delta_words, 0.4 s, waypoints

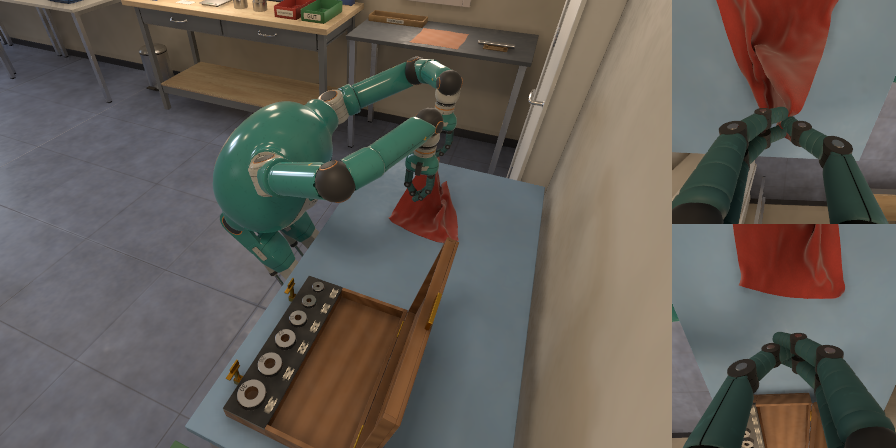R 234 742 942, 1 100 1, 91 0 -40, 0, tips 0 7 140, 12 -4 144, -12 -2 144. L 332 744 1178, 0 100 -1, -92 0 40, 0, tips 0 5 145, 12 -3 146, -12 -4 146. Base. Camera 931, 0 67 74, 100 0 0

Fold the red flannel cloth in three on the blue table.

R right 18 up 62 near 8 tipaway 0t500487505i500509503m500507502 L right 22 up 63 near 9 tipaway 0t500469478i500525485m500524486 B500500500
